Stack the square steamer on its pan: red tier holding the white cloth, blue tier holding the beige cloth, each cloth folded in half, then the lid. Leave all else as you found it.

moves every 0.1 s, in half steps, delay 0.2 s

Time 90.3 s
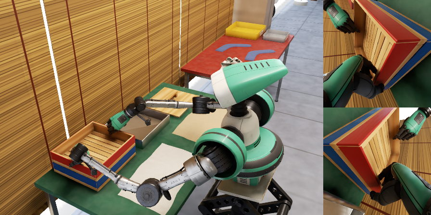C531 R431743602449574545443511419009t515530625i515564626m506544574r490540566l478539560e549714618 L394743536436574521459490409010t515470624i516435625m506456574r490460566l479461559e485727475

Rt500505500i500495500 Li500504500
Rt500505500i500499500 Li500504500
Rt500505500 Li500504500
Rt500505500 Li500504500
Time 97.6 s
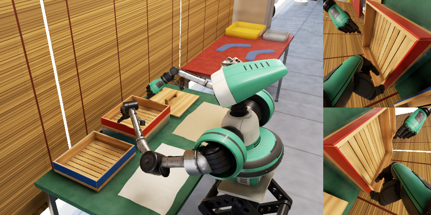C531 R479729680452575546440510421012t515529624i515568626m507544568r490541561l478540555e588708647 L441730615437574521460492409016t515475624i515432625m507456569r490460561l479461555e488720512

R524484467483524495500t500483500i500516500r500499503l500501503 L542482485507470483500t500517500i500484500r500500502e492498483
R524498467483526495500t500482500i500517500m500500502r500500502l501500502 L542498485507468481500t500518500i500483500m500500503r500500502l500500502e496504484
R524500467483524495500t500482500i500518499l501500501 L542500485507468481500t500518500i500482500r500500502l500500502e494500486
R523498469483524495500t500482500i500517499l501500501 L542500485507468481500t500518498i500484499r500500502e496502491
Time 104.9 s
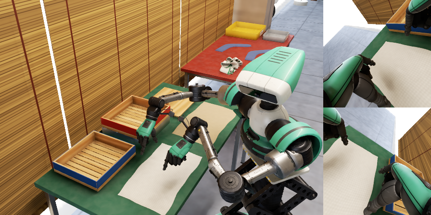C531 R480746563507600495446500416071t515488623i515604624m506543574r490541566l479539560e545713646 L511746536492600505574502567072t515512623i515394624m506457574r490460566l478461559e561715471

R490550483497482497500 L512550516503466503500e488490530
R490554483497484497500 L511554513503470503500e492500529
R493558490499490498500 L507556510504480501500e495496519
R497556495498494499500 L505554505502490501500e499498510
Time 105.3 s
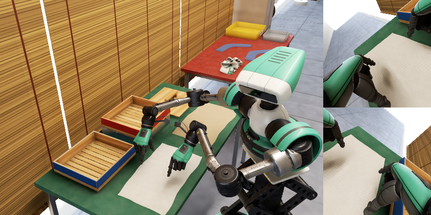C531 R478756560510599494457499410071t515488623i515604624m506543574r490541566l479539560e543718640 L513756539488599505557502582072t515512623i515394624m506457574r490460566l478461559e558713478

R501548498 L502546501e503508505
R500538500500500500500 L502538501e504514501
R500520500 L500522500
L500506500
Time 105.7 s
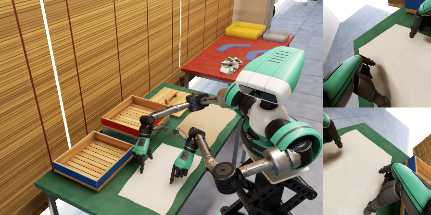C531 R477767559512599493461498408071t515488623i515604624m506543574r490541566l479539560e543722638 L514767540487599505551502586072t515512623i515394624m506457574r490460566l478461559e558714479

hold
hold
R500500500
R500504500
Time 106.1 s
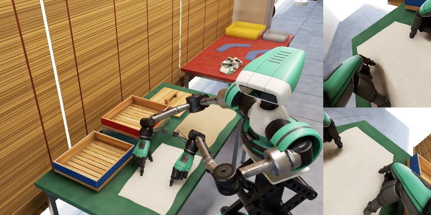C531 R477769559512599493461498408071t515488623i515604624m506543574r490541566l479539560e543722638 L514768540488599506551501586072t515513623i515394624m506457574r490460566l478461559e558714479

R500508500 L502506501t501499500
R502510501
R502512501 L499506502
hold
L499508502
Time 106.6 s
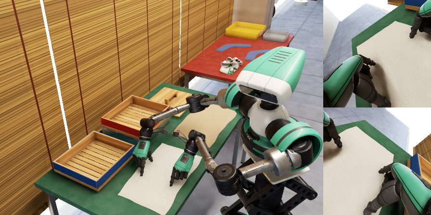C531 R477769558512599494461499408071t515487622i515604624m506543574r490541566l479539560e543722638 L514768540488599506551501586073t516513622i515394624m506457574r490460566l478461559e559714479

Lt500498500
Rt501502501 L500506500
hold
Rt501508502i500497501 Lt500489503i500504501
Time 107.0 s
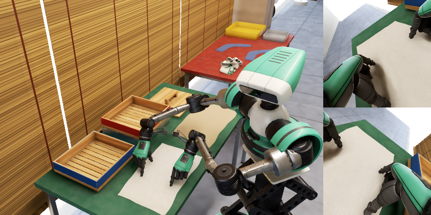C531 R477769558512599494461499408072t515487622i515604624m506543574r490541566l479539560e543722638 L514768540488599507551501586073t515513622i515393623m506457574r490460566l478461559e559714479

Rt500509502i500492501 L498508499t500488503i500509502
Ri500490501 Li500512502
Ri500495501 L498508499
Ri500501500 L498506499t500485503i500511502m500500499
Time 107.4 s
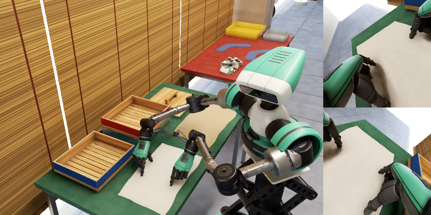C531 R477769559511599494461499408068t515490622i515602625m506543574r490541566l479539560e543722638 L514768540488599507551501586069t515511623i515399624m506457574r490460566l478461559e559714479

R500512500i500502500 Lt500475503i500519503m500500497r500500497l500499498
R500512500 Lt501467502i501527502l501500497
L497510497m500500497r500500497l501499497
Rt500505502i500495501 L497512497t501475500i501519500m500500497r500500497l501499498
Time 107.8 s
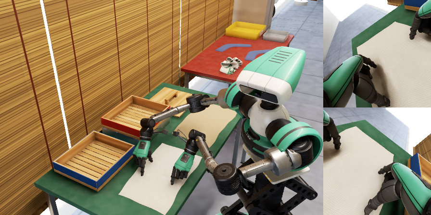C531 R477769559511599493461498408066t514491623i515601625m506543574r490541566l479539560e543722638 L514767541487599506551501586054t515502625i515410627m507457572r490460563l479460557e558714479

Rt500514504i500486503m500500498r500500497l500500498 L497512497t500480499i501514499m500500497r500500497l500500498
Rt501523505i501477504m500500497 L499510496t500487499i500506499m500500497r500500497l500500498
R500512500t501527505i501474503m500500497r500500497l501500497 Lt500480498i500512497m500500497r500500497l500500498
R500512500m500500497r500500497 L497508495t500483498i500508497
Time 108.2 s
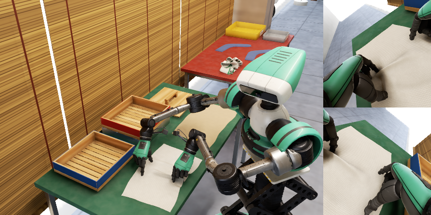C531 R477769559511599493461498408062t514493624i515597626m507543572r490540564l479539558e543722638 L514767541487599506551501586036t516491625i516424627m507457568r490460560l479460555e558714479

Rt501520502m500500497r500500497l501501498 Lt499487499i500503499m500500501r500500501l501500500
Ri500489500m500500497r500500497l500500498 Lt499497500i500492501m500500505l501502503
R500514500t500516501m500500497r500500497l500500498 Lt498503500i499487501m500500506r500500506l500501506
Rm500500497l500500498 L495508495t499504500m500500506
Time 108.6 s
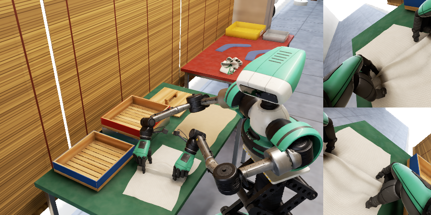C531 R477768559511599493461498408044t515503627i516582628m507543568r490540561l479540555e543722638 L514767541488599506551501586027t516485625i516428625m507457569r491460560l479460554e558714479

R498512499m500500497r500501497l500501498
Rm500500497l500501498 Lt498502500r500500502
Rm500501498r500501498l500501498 Lt498502500
Rt500513500r500501498 Lt498497500i500503500
